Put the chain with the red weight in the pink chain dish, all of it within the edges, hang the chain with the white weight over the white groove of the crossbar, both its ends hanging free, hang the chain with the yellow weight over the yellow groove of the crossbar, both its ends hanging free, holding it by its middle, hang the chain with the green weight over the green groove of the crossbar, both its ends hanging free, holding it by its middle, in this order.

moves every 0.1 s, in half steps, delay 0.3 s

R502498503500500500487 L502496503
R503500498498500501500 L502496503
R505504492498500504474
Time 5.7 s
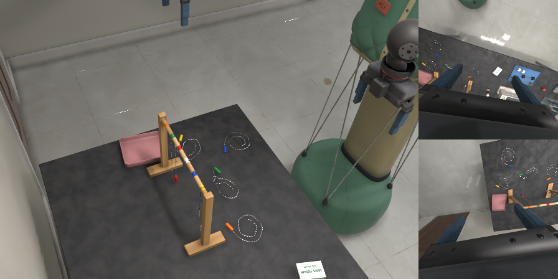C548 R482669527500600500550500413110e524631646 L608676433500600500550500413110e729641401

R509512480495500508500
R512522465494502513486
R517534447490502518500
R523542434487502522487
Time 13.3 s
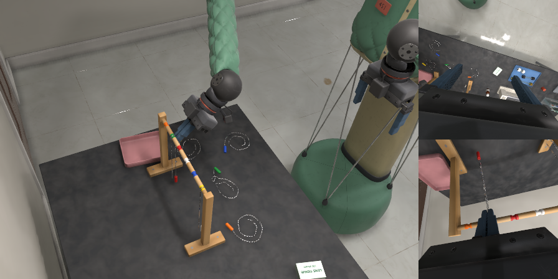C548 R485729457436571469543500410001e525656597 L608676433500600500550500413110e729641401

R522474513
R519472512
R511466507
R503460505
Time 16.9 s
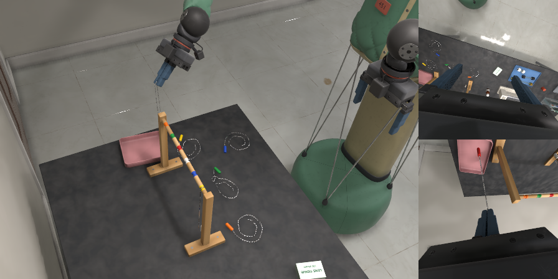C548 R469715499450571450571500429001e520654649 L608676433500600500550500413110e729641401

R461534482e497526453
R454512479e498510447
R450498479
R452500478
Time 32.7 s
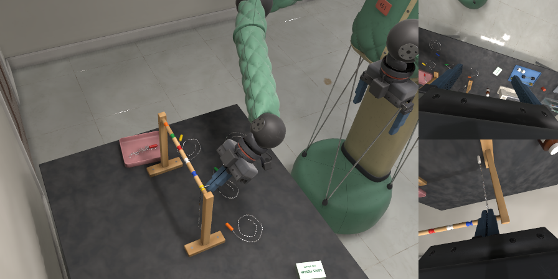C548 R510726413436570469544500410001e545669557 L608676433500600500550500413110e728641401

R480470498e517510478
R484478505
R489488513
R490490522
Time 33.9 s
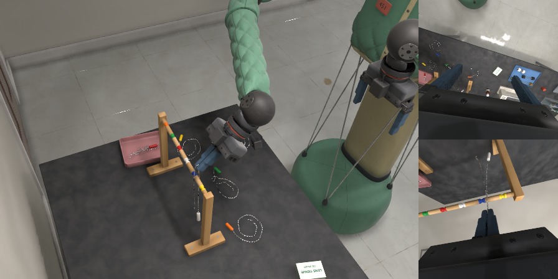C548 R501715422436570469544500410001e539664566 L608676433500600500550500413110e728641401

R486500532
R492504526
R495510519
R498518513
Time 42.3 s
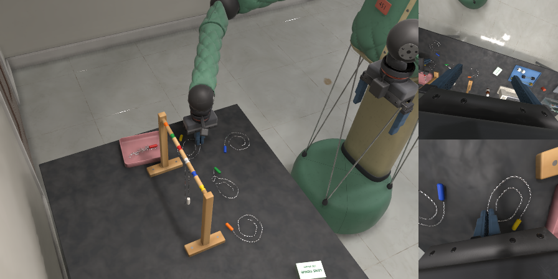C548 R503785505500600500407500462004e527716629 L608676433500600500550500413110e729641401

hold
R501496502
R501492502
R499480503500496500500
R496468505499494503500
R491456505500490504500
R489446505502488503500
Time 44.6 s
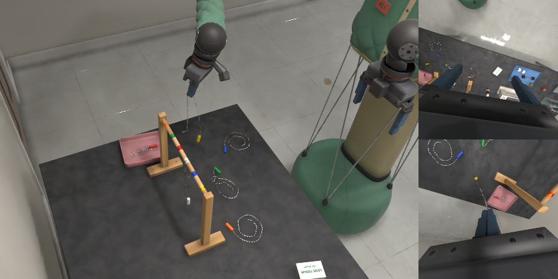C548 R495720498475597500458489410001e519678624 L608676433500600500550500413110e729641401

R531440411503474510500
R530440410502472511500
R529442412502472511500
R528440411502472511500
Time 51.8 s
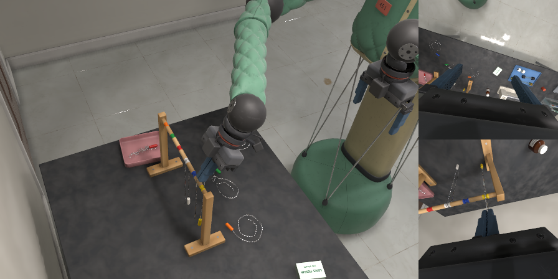C548 R503714410455587478543500410001e552668548 L608676433500600500550500413110e728641401

R502506503
hold
hold
hold
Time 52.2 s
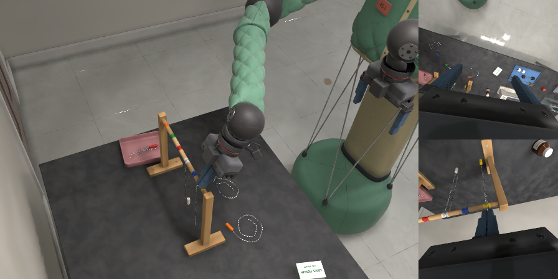C548 R503721410455587478543500410001e552671548 L608676433500600500550500413110e728641401

hold
hold
R501494506
R502494508
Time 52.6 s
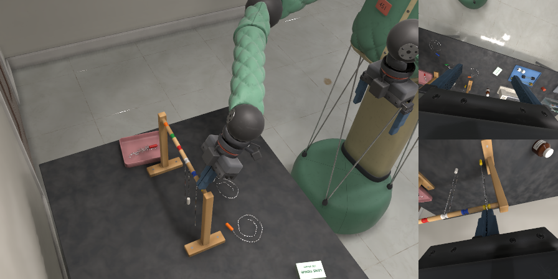C548 R503721410455587478543500410001e552671548 L608676433500600500550500413110e728641401

hold
hold
hold
hold
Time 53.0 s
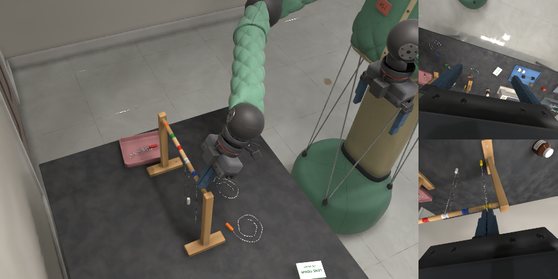C548 R503721410455587478543500410001e551671549 L608676433500600500550500413110e728641401

R502496503
hold
hold
hold
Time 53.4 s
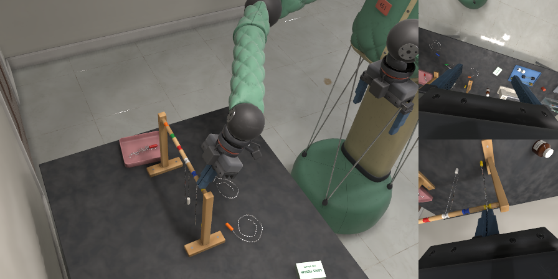C548 R504721411455587478543500410001e551671549 L608676433500600500550500413110e728641401

R502496503500500500511
hold
hold
hold
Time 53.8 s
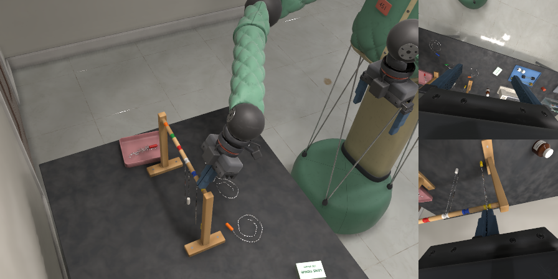C548 R504721410455587478543500410001e551671549 L608676433500600500550500413110e728641401

hold
hold
hold
R504490507
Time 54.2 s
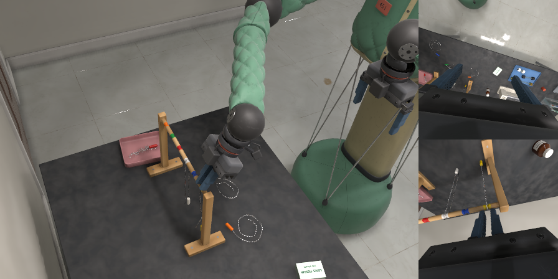C548 R504721410455587478543500410012e552671549 L608676433500600500550500413110e728641401

R510482508500498500500
R521476515501494497500
R534474521504490495500
R547482532508484493500
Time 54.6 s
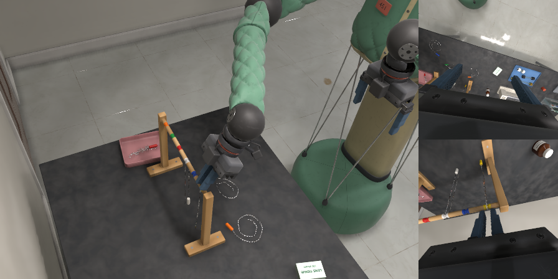C548 R504720411455587478543500410012e551671549 L608676433500600500550500413110e728641401

R559496536512478493500
R555518544513472490500
R550538547514468489500
R537560553516468488500
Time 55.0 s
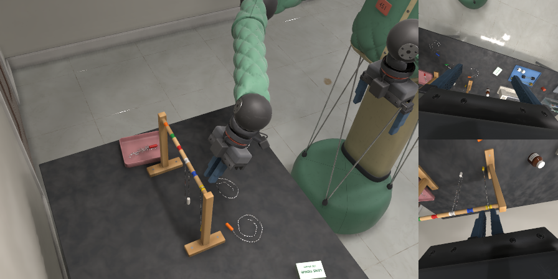C548 R511716414459588478550501413012e547668554 L608676433500600500550500413110e728641401

R532570553516468488500
R529572552516468488500e491556517
R528570553516468488500
R528570553516468488500
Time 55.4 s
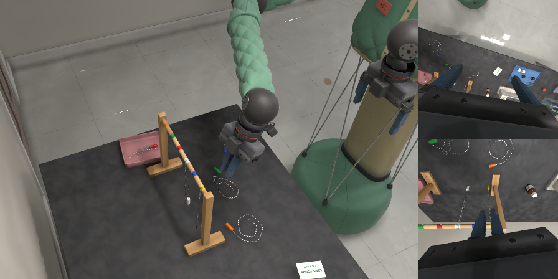C548 R521724423470593479567505426012e541672563 L608676433500600500550500413110e728641401

R528572553516468488500
R529572552515468486500
R527570552516468488500
R528572553516466488500
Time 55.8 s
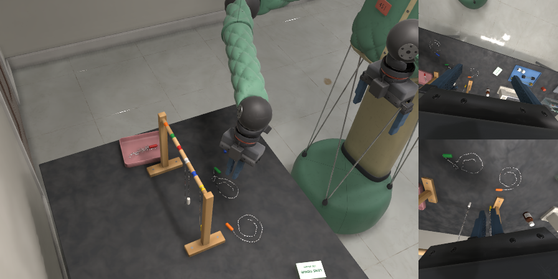C548 R526740434482597484583507445012e537681570 L608676433500600500550500413110e728641401

R528570551514468489500
R521568546513474490500
R519566535509480492500
R512556521507488496500
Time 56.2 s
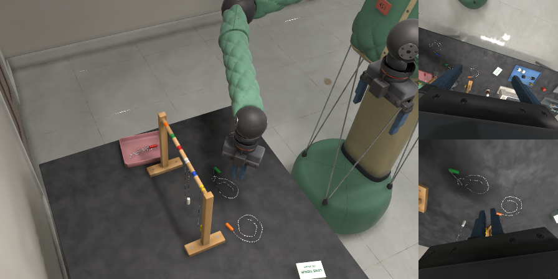C548 R532755444493600493594504467012e535689575 L608676433500600500550500413110e728641401

R507548512503494498500
R503532505
R500518504
hold
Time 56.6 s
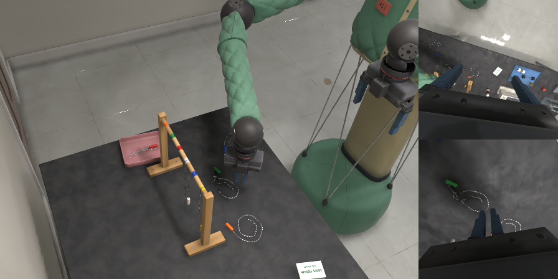C548 R536769451500600499598500482012e535696578 L608676433500600500550500413110e728641401

hold
hold
hold
hold
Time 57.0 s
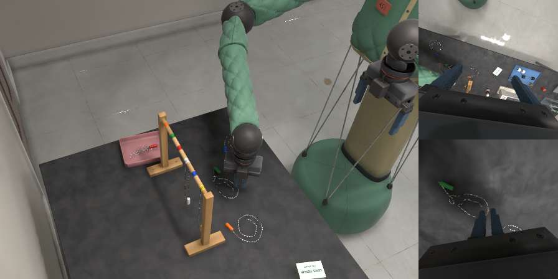C548 R536775452500600500598500483012e536699578 L608676433500600500550500413110e728641401

hold
R501498502
hold
R501498502
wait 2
R501504502
R501512502
R502524503
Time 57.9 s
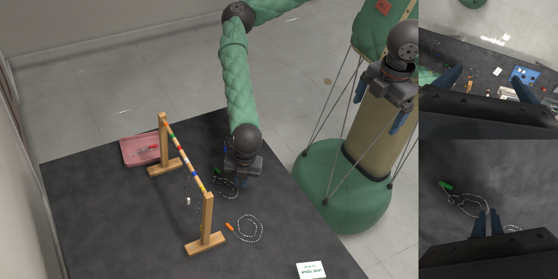C548 R536775451500600500598500483012e536699577 L608676433500600500550500413110e728641401

R503530505
R503530505
R502524503500498500500
R499518503
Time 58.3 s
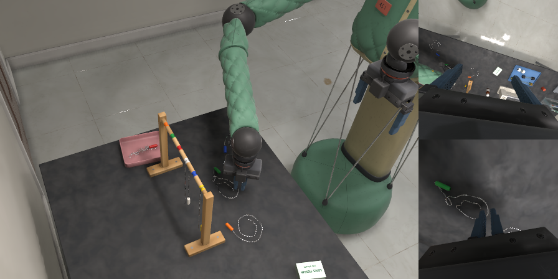C548 R536779451500600500598500482012e536700577 L608676433500600500550500413110e728641401

R499514503500500500500
hold
R502500503
R501498502500500500496
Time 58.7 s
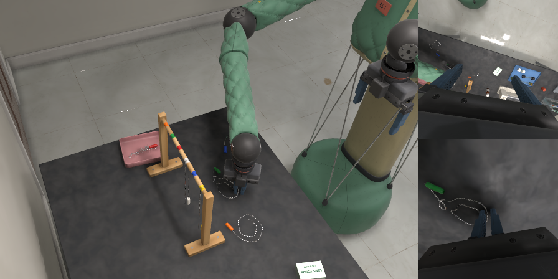C548 R536785451500600500599500483012e537703577 L608676433500600500550500413110e728641401

hold
hold
hold
hold
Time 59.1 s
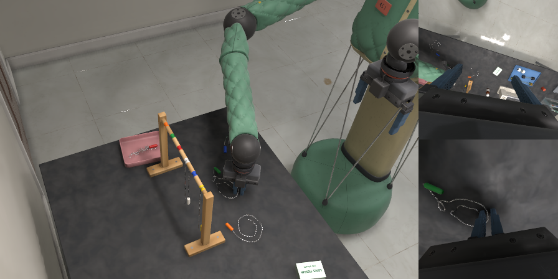C548 R536785451500600500599500483012e538704576 L608676433500600500550500413110e728641401

hold
R502498503500500500494
hold
hold
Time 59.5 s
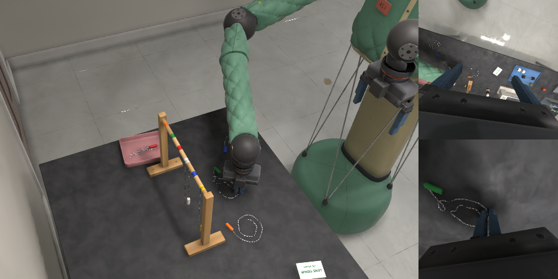C548 R536785451500600500599500483006e538704576 L608676433500600500550500413110e728641401

hold
R502496503
R502492503
R497482507
R493472511500502500500
R490462518500506500500
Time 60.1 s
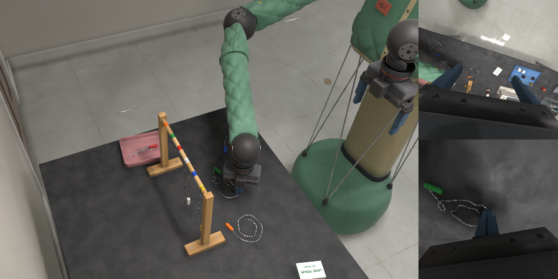C548 R536785451500600500599500483001e538704576 L608676433500600500550500413110e728641401

R487454524498508501500
R483442529498508501500e488488519
R478436537500508500500
R474426542500512500500
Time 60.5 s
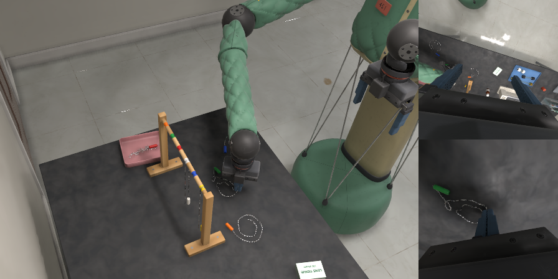C548 R535781453500600500598500481001e536701578 L608676433500600500550500413110e728641401

R471418548500514500500
R469412549500516500500
R467410550500516500500
R471410545500516500500
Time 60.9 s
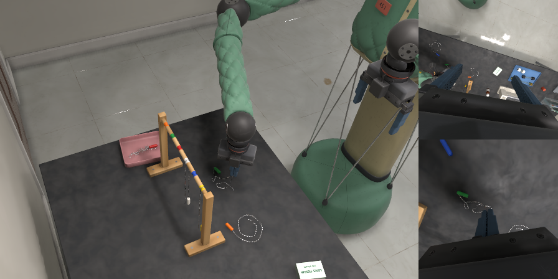C548 R531768460499600500597500474001e531696587 L608676433500600500550500413110e728641401

R474406542500518500500
R477404532498520501500
R478404525498520501500
R478402513500520500500
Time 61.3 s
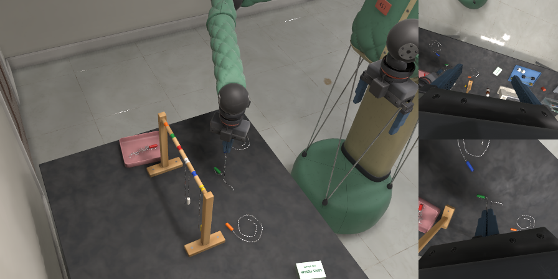C548 R524750470499600499593501463001e525687597 L608676433500600500550500413110e729641401

R478402506500522500500
R477398497498524501500
R474400492498526501500
R471396487498528501500
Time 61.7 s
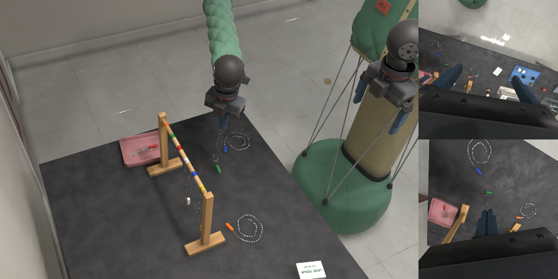C548 R519731475498600499587501450001e523677603 L608676433500600500550500413110e729641401

R467398485498528501500
R465398481498528501500
R462398479498528501500
R459404478498526501500
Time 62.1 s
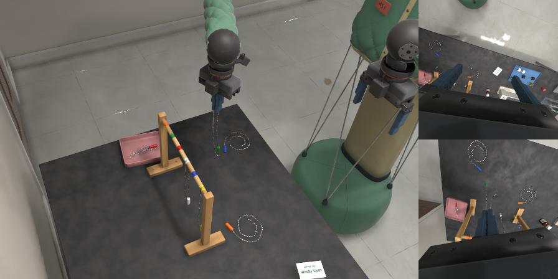C548 R513710473498600498576501435001e524667601 L608676433500600500550500413110e729641401

R458408476498526501500
R457420479498524501500
R459432478499520503500
R458442481499516503500
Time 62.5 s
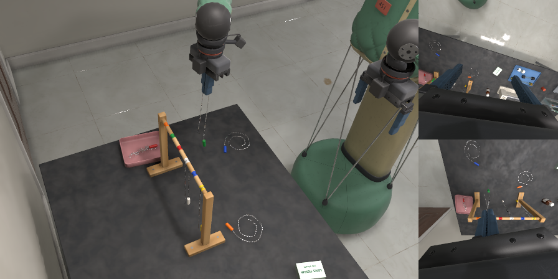C548 R505690468497600498562500421001e526655593 L608676433500600500550500413110e729641401

R464452482499512503500
R468466486498510501500
R473476490498508501500
R477484493
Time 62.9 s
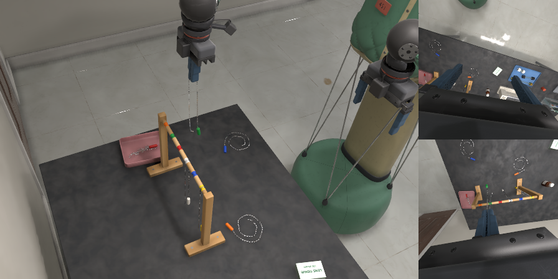C548 R496675462496600498549500413001e531647584 L608676433500600500550500413110e729641401

R481492495
R489498497
R495498499
hold
